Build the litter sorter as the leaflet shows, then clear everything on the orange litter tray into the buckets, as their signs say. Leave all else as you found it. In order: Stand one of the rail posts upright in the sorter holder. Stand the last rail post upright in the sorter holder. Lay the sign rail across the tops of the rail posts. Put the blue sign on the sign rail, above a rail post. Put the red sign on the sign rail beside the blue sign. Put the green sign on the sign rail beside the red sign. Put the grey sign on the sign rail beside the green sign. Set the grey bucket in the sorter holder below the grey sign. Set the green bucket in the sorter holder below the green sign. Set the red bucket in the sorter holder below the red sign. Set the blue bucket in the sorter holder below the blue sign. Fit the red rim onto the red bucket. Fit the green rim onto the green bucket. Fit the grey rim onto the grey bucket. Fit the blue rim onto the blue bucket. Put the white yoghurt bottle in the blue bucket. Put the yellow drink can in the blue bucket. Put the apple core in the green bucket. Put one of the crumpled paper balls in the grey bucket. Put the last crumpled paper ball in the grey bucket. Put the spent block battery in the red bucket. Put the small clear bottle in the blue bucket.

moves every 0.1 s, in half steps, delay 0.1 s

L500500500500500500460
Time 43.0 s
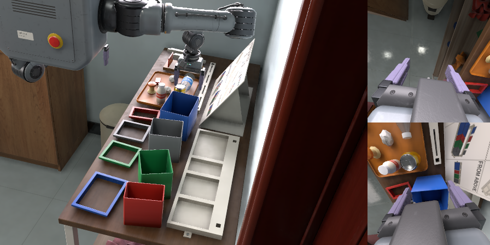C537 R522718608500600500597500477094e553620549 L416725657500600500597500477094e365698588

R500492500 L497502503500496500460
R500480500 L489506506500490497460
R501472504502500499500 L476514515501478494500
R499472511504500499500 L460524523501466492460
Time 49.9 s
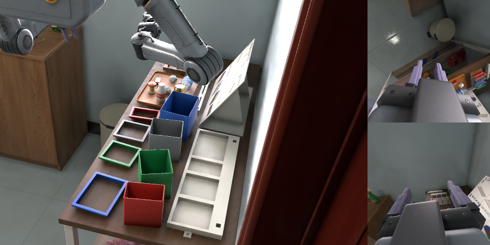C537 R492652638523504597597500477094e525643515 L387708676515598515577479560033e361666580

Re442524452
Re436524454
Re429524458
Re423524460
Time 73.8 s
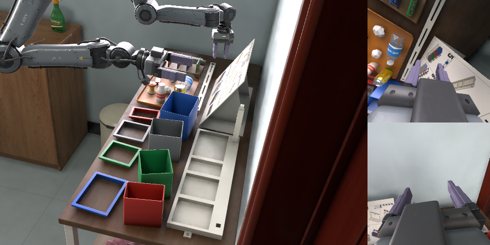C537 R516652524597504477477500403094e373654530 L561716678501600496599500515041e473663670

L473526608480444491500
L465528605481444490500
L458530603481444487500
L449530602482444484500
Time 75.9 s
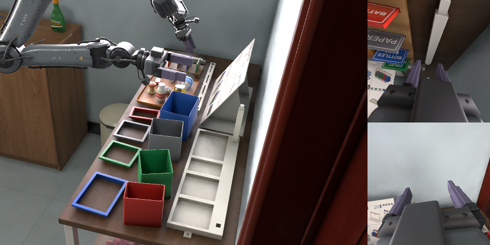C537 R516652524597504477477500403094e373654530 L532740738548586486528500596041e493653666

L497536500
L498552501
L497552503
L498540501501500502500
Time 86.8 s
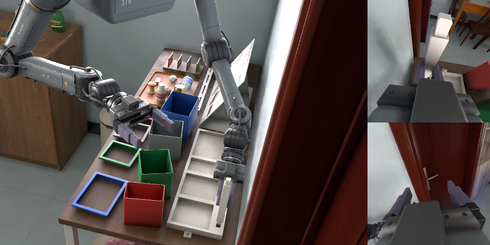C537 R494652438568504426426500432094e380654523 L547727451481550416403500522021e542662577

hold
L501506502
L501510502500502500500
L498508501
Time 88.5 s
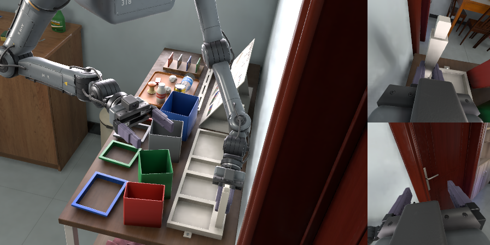C537 R494652438568504426426500432094e380654523 L547734451480550416403500523021e542660572

hold
L500502500
hold
hold
L500500500500500500523
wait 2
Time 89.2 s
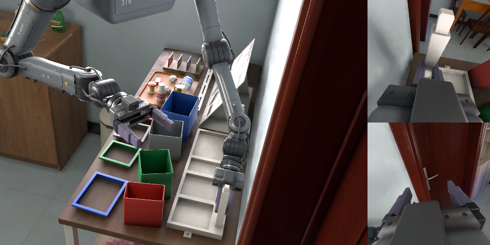C537 R494652438568504426426500432094e380654523 L547735451480550416403500523021e542660571

hold
hold
hold
L500492500
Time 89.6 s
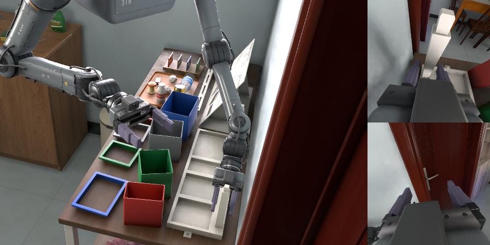C537 R494652438568504426426500432094e380654523 L547735451480550416403500523044e542660571

L500480500
L501454502
L501424502
L503400503500498500500
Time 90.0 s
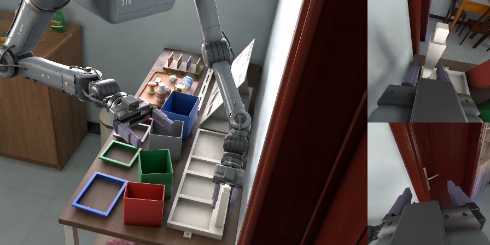C537 R494652437568504426426500432094e380654523 L547730452480550416403500523044e542661575

L504384507503494500500
L508384519504490499500
L513398531504484499500
L518434547507476499500
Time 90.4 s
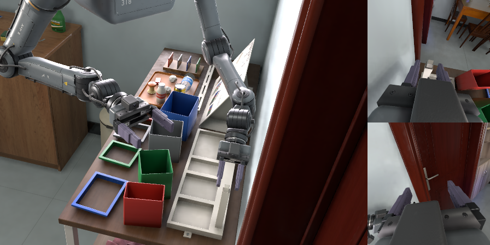C537 R494652437568504427426500432094e380654523 L548706454484552416402500519044e543663586

L521478563511468501500
L529510582514458501495
L537530604518448500500
L544538619521444503500
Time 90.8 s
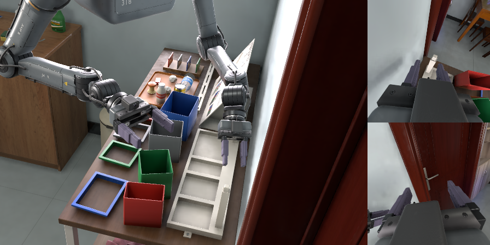C537 R494652437568504427426500432094e380654523 L553698468504559419400499495044e538665600

L544540625521442506500
L543538620519442507500
L537534610516448507500
L529528588512458505500
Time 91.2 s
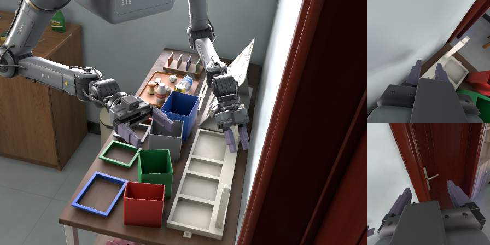C537 R494652438568504427426500432094e380654523 L563706494532571437411499454039e529664618

L520520559508472504500
L511514532507484502500
L505506512
hold
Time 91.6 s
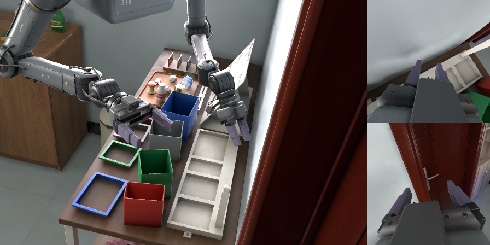C537 R494652438568504426426500432094e380654523 L567710508542576451424499435039e526663623

hold
B499500501
B494496505
B484488512
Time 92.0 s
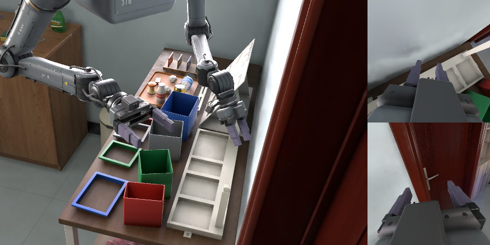C537 R494652438568504427426500432094e380654523 L567710509542577451425500434039e526663623

B473479521
B464471529
B458466534
B455463537
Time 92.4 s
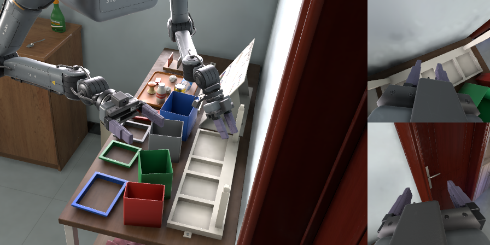C537 R487652443573504432432500427094e369654520 L554710519546577455429500429039e509663628

B454463537
B456465536
B462469532
B469475525
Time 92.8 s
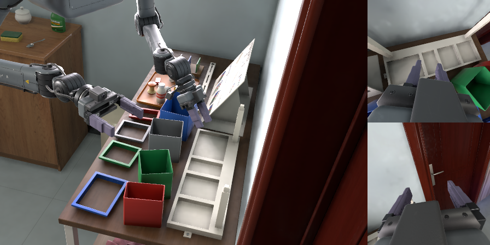C537 R474652449580504440440500420094e348654513 L533710533550577460438500422039e476663636

B478482517
B489491509
hold
hold
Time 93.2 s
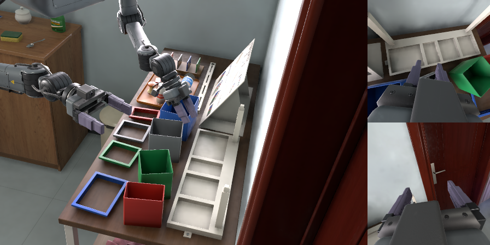C537 R469652451583504444444500417094e338654508 L523710537552577462442500419039e458663639

hold
hold
hold
hold
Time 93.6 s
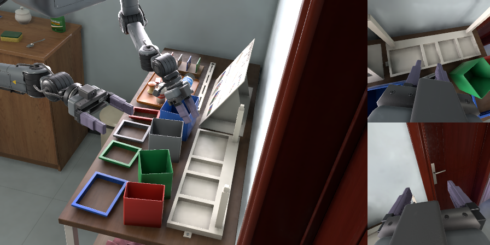C537 R470652451583504444444500417094e339654508 L525710537552577462441500419039e459663639

L503496513501496502500
L506494529503490503500
L513496557504482505500
L518502584505474509500
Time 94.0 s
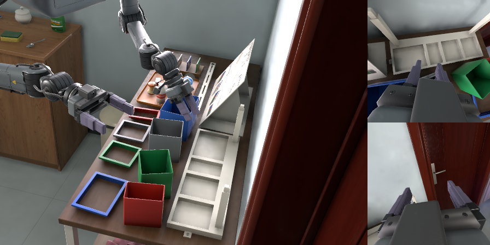C537 R470652451583504444444500417094e339654508 L526709542553578466446500416039e459663640

L523504606505466512500
L526508619506460513500
L525512624506456513500
L524514626504454515500
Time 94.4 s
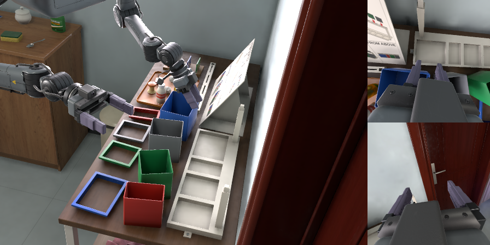C537 R470652451583504444444500417094e339654508 L531710566552584483470500404039e453660647

L524518626503452516500
L524522623501450517500
L524526623500450518500
L523528621500448518500
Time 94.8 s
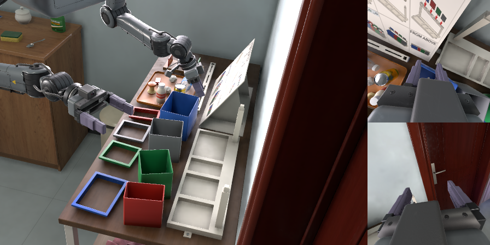C537 R470652451583504444444500417094e339654508 L536715593544590503507499400039e441660645

L520530621497446518500
L522532620494446518500
L519536614491446518500
L521534613493446516500
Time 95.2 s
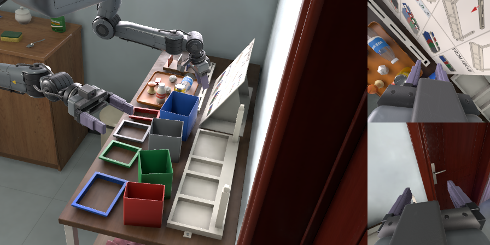C537 R470652451583504444444500417094e339654508 L540722620526596513546499411039e436664627

L522534614490446516500
L522536614487444513500
L521538610486444512500
L520538608486446512500
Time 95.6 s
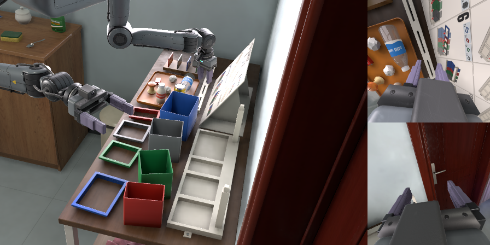C537 R470652451583504444444500417094e339654508 L544730645510599511579499438039e450668616

L521538600486452509500
L519536586488458505500
L514528561491468502500
L510520541494480502500
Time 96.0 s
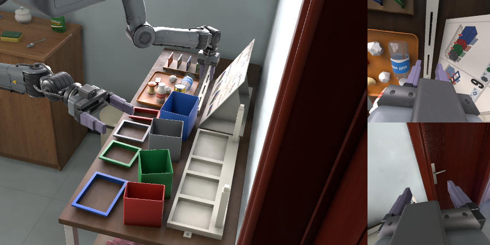C537 R470652451583504444444500417094e339654508 L547739665501600502595500469039e470666617

L506516523497488503500
L505510512500494500500
L502506506
hold
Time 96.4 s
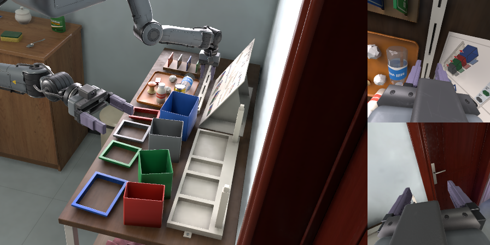C537 R470652451583504444444500417094e339654508 L549742670500600500597500477039e477664620

hold
hold
hold
L500512500
L501526502
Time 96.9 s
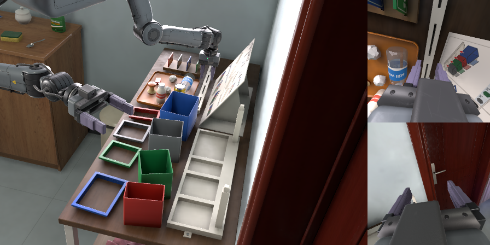C537 R470652451583504444444500417094e339654508 L549742670500600500597500477039e477664620

L501540502
L501550502
L500544500
L500530500500498500500
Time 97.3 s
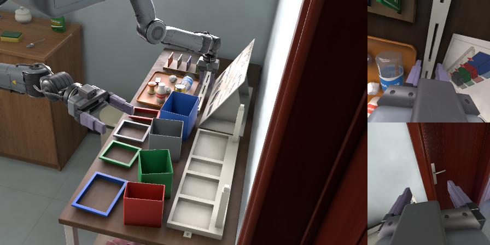C537 R470652451583504444444500417094e339654508 L549752670500600500597500477039e481663621

L500514500
hold
hold
L500500500500500500461
hold
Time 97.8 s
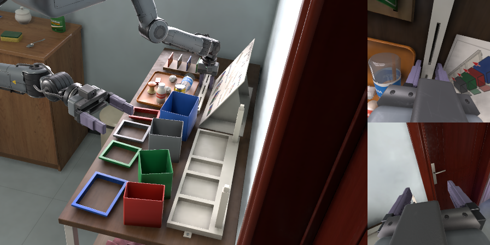C537 R470652451583504444444500417094e339654508 L549755670500600500597500478039e483663622

hold
hold
hold
hold
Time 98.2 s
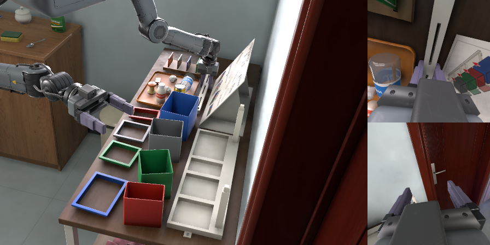C537 R470652451583504444444500417094e339654508 L549755670500600500597500478028e483663622

L500496500
L500488500
L500476500
L500466500
L500464500
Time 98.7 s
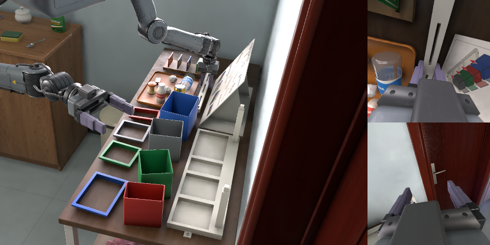C537 R470652451583504444444500417094e339654508 L549752670500600500597500478028e481663621

L500472500
L501484502
L501494502
hold
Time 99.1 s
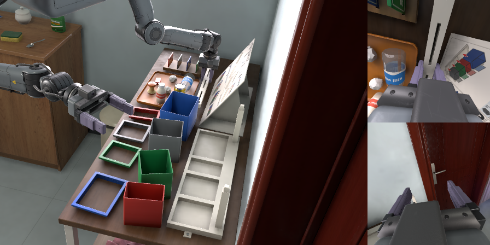C537 R470652451583504444444500417094e339654508 L549746670500600500597500478028e479664620

hold
hold
hold
L503498500
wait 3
L500486500
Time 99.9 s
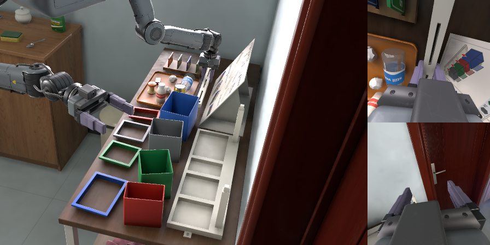C537 R470652451583504444444500417094e339654508 L549746670500600500597500478028e479664620

L499468498
L496442495
L494420489
L487402475
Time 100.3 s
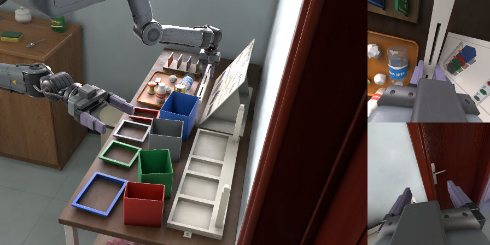C537 R470652451583504444444500417094e339654508 L549738670500600500597500478028e476665620

L478394458
L466402434
L458418418
L452440405
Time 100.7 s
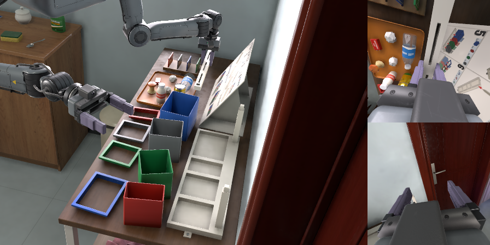C537 R470652451583504444444500417094e339654508 L544716661501600501598500478028e464667621

L448456397e424502496
L451468388
L455476384
L463482380
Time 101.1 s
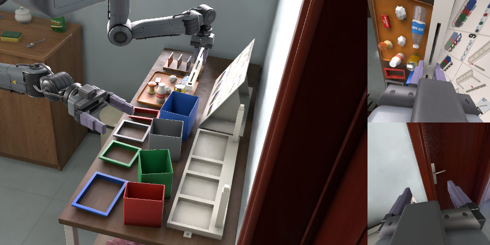C537 R470652451583504444444500417094e339655508 L534706638500600501598500478028e448667621

L467488379
L473492377
L477494376
L482496375
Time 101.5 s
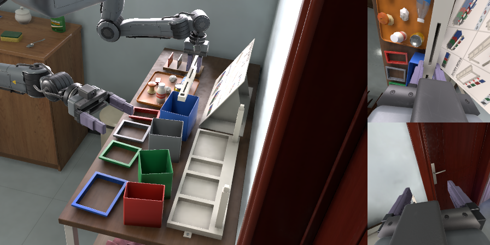C537 R470652451583504444444500417094e339655508 L526703612500600501598500478028e440666626

L486500374
L489502374
L492502374
L496502373
